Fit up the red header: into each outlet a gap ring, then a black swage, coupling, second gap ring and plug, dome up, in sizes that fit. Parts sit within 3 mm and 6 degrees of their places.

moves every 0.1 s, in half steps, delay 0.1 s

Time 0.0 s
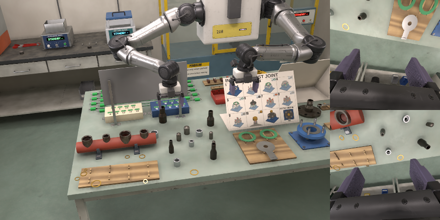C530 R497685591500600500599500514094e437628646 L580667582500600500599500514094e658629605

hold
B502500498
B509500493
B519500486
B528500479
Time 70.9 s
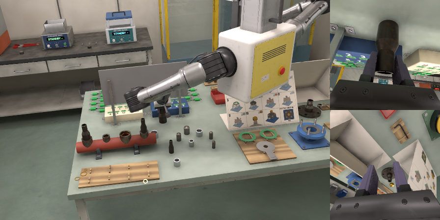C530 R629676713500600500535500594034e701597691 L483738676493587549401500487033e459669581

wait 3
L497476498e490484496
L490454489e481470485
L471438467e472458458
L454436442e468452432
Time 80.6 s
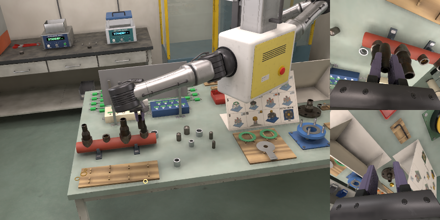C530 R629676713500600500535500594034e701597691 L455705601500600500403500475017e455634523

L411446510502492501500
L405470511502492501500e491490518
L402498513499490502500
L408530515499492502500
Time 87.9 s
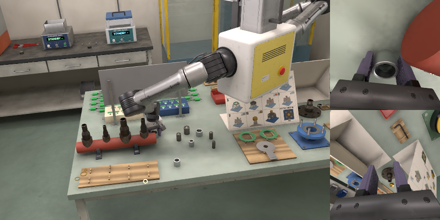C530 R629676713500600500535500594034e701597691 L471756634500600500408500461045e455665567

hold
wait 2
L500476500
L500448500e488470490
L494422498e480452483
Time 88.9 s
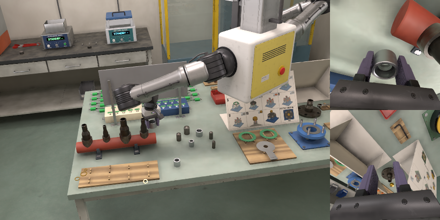C530 R629676713500600500535500594034e701597691 L469735632500600501408500461045e450654560

L457410475
L450414471
L444422465
L434438458
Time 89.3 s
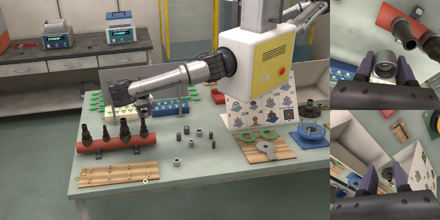C530 R629676713500600500535500594034e701597691 L460715626500600501408500461045e449643549

L426454453
L422468451
L426476453e508476458
L441482462e506478473
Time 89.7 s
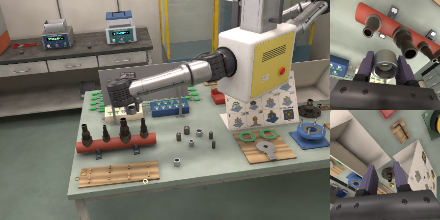C530 R629676713500600500535500594034e701597691 L444704616500600500408500461045e450637537

L457488475e505490482
L477494488
L493498496
hold
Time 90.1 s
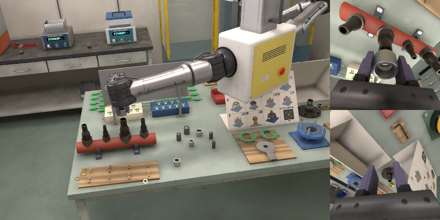C530 R629676713500600500535500594034e701597691 L435702610500600500408500461045e451634533

L500500500
hold
hold
L500522500
L500544500
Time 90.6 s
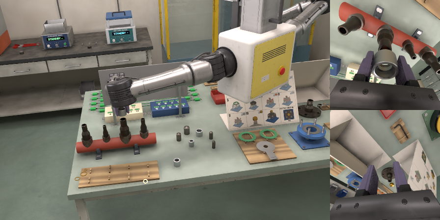C530 R629676713500600500535500594034e701597691 L434702610500600500408500461045e451634532

L500542500
L500528500
L500518500
L500516500
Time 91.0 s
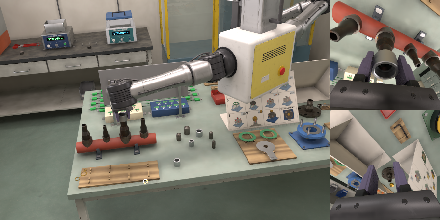C530 R629676713500600500535500594034e701597691 L434711610500600500408500461045e451637534

hold
hold
L500502500500500500516
hold
hold
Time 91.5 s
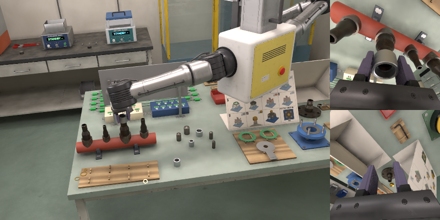C530 R629676713500600500535500594034e701597691 L434712610500600500408500461045e451638535

hold
hold
hold
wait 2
L500474500500500500484
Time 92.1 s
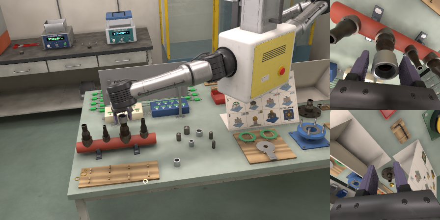C530 R629676713500600500535500594034e701597691 L434713610500600500408500461061e451638535

L504448500
L520430498
L544428497
L575456498
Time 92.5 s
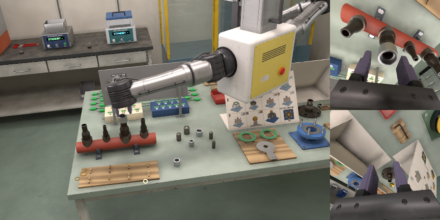C530 R629676713500600500535500594034e701597691 L438701610499600500408500461049e451635532

L594492498
L603518499
L601530498e497506508
L599536497
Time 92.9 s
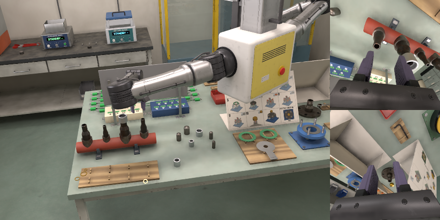C530 R629676713500600500535500594034e701597691 L458700609499600500408499461045e452634530

L595540499
L594550498
L588556499
L584560499
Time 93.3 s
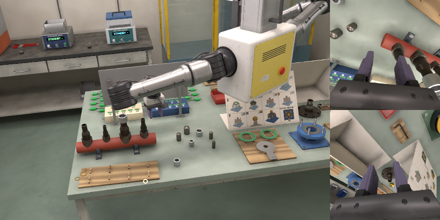C530 R629676713500600500535500594034e701597691 L479710609499600500408499461045e451639535

L582564498
L582566498
L579566498e506556554
L579566498
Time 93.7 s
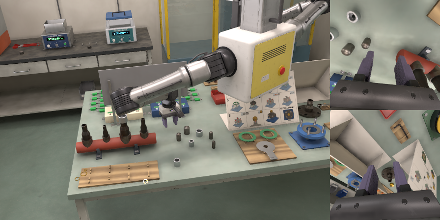C530 R629676713500600500535500594034e701597691 L497724609500600500408500461045e451650544

L579564498
L578562497
L572558499
L558546499
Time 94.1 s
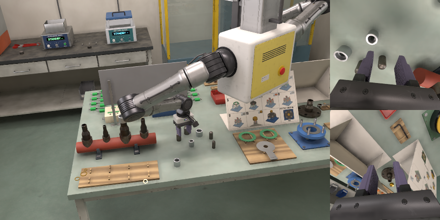C530 R629676713500600500535500594034e701597691 L514738609500600500408500461045e455665556

L540534500
L520516498
L506504499
hold
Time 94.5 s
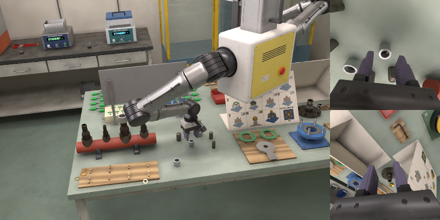C530 R629676713500600500535500594034e701597691 L522744609500600500408500461045e459674561

hold
L499520502
L499540502
L502546501e509514508
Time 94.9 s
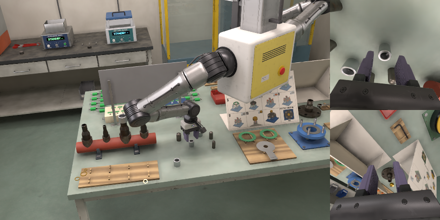C530 R629676713500600500535500594034e701597691 L521747609500600500408500461045e460674561

L502542501
L500532500
L499520497
L498510499
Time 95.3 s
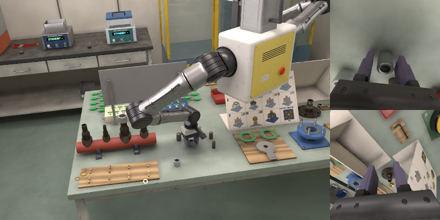C530 R629676713500600500535500594034e701597691 L522755609500600500408500461045e462678562

hold
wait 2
L500500500500500500474
hold
hold
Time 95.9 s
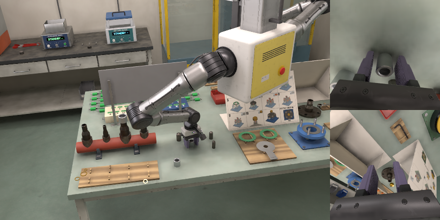C530 R629676713500600500535500594034e701597691 L521756609500600500408500461045e462678562

hold
hold
hold
hold
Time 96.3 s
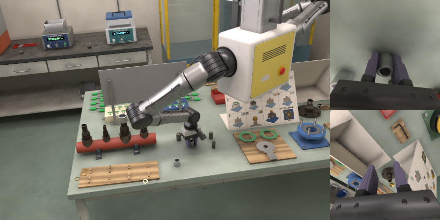C530 R629676713500600500535500594034e701597691 L521756609500600500408500461029e462678562

hold
L496476500
L487454499
L460440500
L435434499
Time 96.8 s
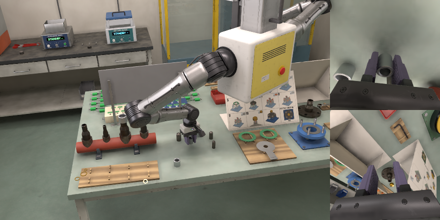C530 R629676713500600500535500594034e701597691 L519749609500600500408500461029e460675561

L420430499
L420432499e469424456
L420436499e476426456
L420436499e483432452
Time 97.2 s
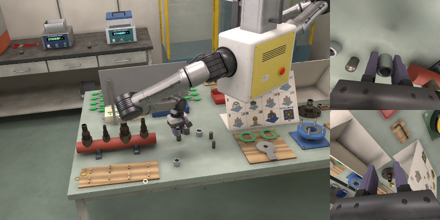C530 R629676713500600500535500594034e701597691 L502734608500600500408500461029e453660551

L420434499e489434450
L420436499
L420436499
L420436499
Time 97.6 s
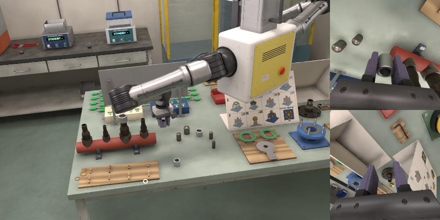C530 R629676713500600500535500594034e701597691 L484720608500600500408500461029e451646540

L417440499
L413444499
L408450499
L407456500
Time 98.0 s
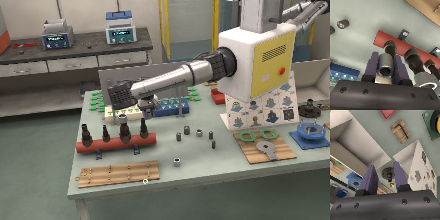C530 R629676713500600500535500594034e701597691 L466707607500600500408500461029e452637531

L403462500
L401468499
L400480498
L398490499
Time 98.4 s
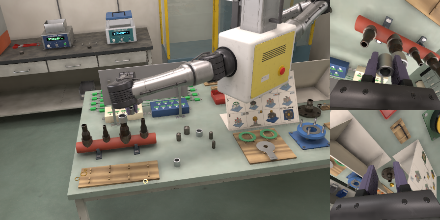C530 R629676713500600500535500594034e701597691 L444700607500600500408500461029e453633528

L398502499
L398512499e491498525
L407528500
L419538501
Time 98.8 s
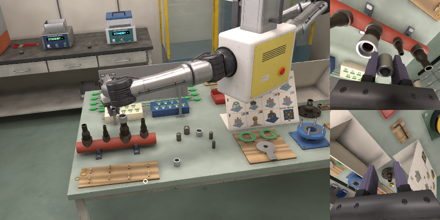C530 R629676713500600500535500594034e701597691 L422701607500600500408500461029e451633532

L439540499
L458532499
L479518499
L494508501
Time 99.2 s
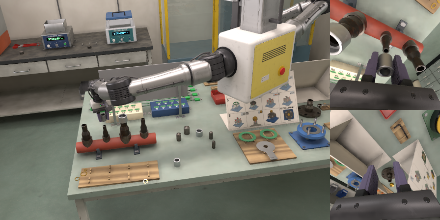C530 R629676713500600500535500594034e701597691 L410708606500600500408500461029e450636539

hold
hold
L500522500
L500542500
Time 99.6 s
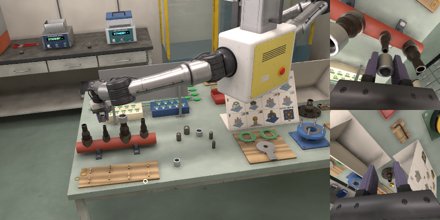C530 R629676713500600500535500594034e701597691 L410709607500600500408500461029e449637540

L503542499
L502530501
L500520500
L500516500
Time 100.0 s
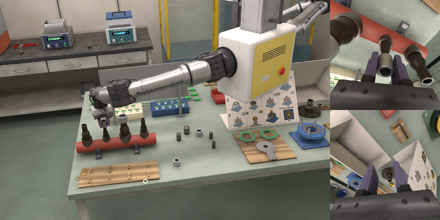C530 R629676713500600500535500594034e701597691 L410718607500600500408500461029e449640542

hold
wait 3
L500500500500500500516
hold
hold
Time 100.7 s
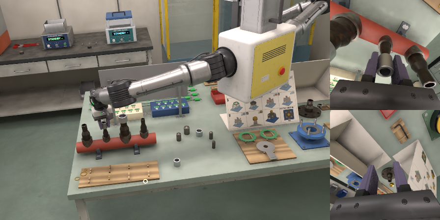C530 R629676713500600500535500594034e701597691 L410719606500600500408500461029e449641542

hold
hold
hold
hold
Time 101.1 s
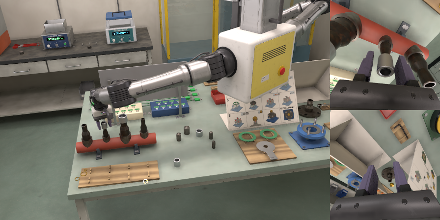C530 R629676713500600500535500594034e701597691 L410719606500600500408500461045e449641542

hold
L500476500500500500504
L504450498
L520430491
L541424484
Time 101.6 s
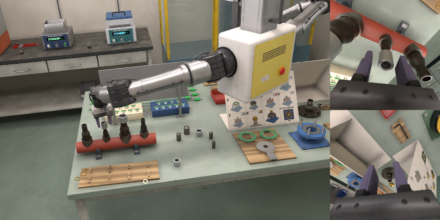C530 R629676713500600500535500594034e701597691 L410714606500600500408500461049e450639540

L562438473
L581460466
L590486463
L594506460
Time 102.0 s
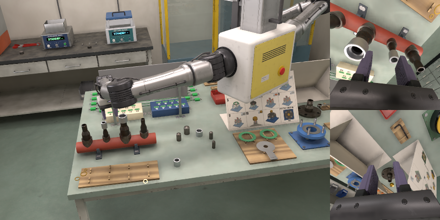C530 R629676713500600500535500594034e701597691 L423700601499600500408499461049e453633528

L591528461
L587544463
L585552467
L583552467
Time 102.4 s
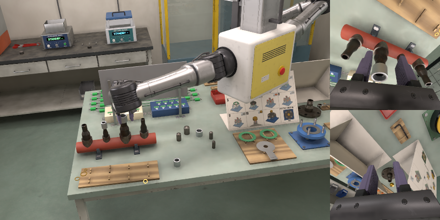C530 R629676713500600500535500594034e701597691 L443705593499600500408499461049e457632517

L581554466
L579554465
L580554468
L581554469
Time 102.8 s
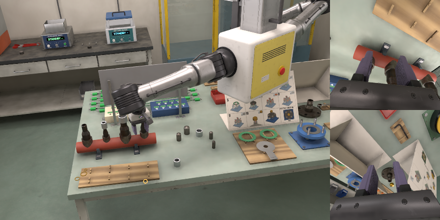C530 R629676713500600500535500594034e701597691 L461717586499600500408499461049e460633513

L583552467
L581552466
L578554467e493522519
L580554468
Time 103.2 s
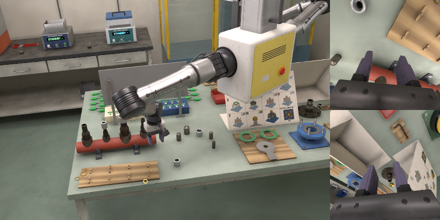C530 R629676713500600500535500594034e701597691 L479729579500600500408500461049e460636514

L576550470
L573548468
L557538474
L540526483
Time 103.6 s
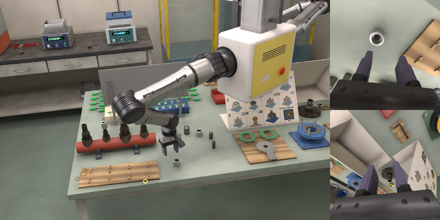C530 R629676713500600500535500594034e701597691 L495740572500600500408500461049e458644519

L520512491
L507504497
hold
hold
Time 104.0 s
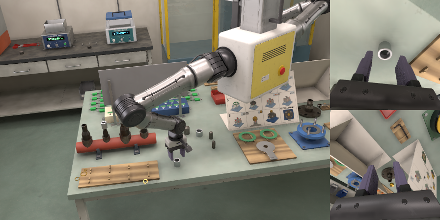C530 R629676713500600500535500594034e701597691 L501744569500600500408500461049e458648520

L500520500
L500540500
L502546501
L501542503
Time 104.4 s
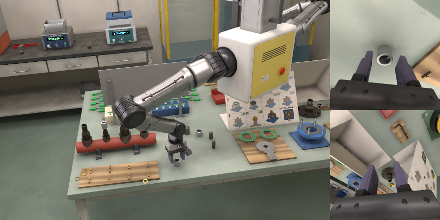C530 R629676713500600500535500594034e701597691 L501750569500600500408500461049e458650522

L500532500
L498520499
L500510500
L500504500
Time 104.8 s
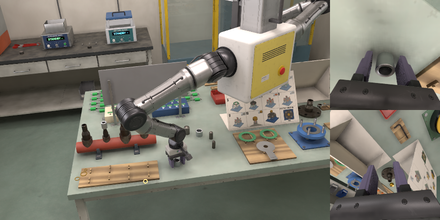C530 R629676713500600500535500594034e701597691 L501756570500600500408500461049e458655525

hold
hold
L500500500500500500475
hold
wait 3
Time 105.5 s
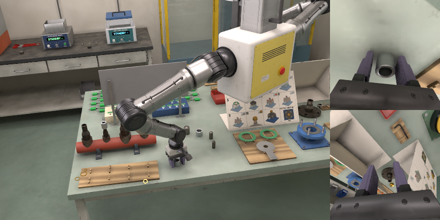C530 R629676713500600500535500594034e701597691 L501756570500600500408500461042e458655526

hold
hold
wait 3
L496476502
L489452510
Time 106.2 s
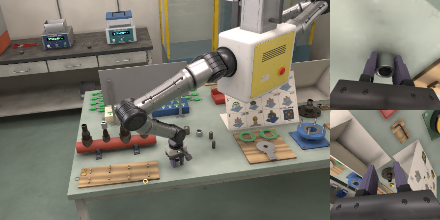C530 R629676713500600500535500594034e701597691 L501756570500600500408500461033e458655526

L472438529
L453430551
L445428560
L443430559
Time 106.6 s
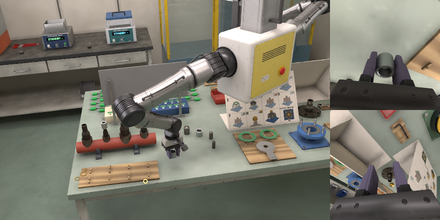C530 R629676713500600500535500594034e701597691 L495743576500600500408500461033e457647523

L443432559
L445432560e490472512
L444432562e488472516
L442432561
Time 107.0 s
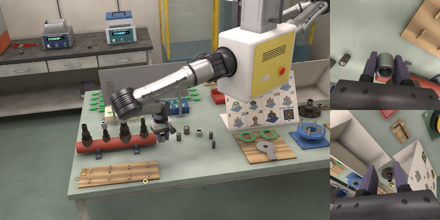C530 R629676713500600500535500594034e701597691 L483728589500600500408500461033e456641523

L443432559
L445434560
L444442562
L443452559
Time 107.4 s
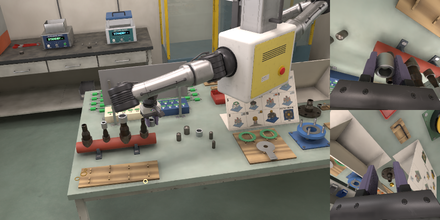C530 R629676713500600500535500594034e701597691 L470713602500600500408500461033e453636528

L453466548
L466480535
L483492520
hold
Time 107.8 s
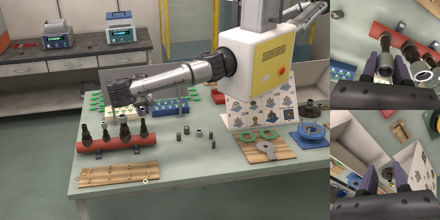C530 R629676713500600500535500594034e701597691 L460705612500600500408500461033e451636535

hold
hold
hold
L500524500
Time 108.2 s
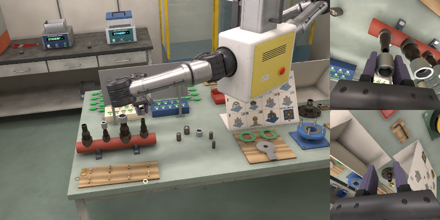C530 R629676713500600500535500594034e701597691 L459705613500600500408500461033e451636535

L500546500
L500542500e498508511
L500528500
L497520501
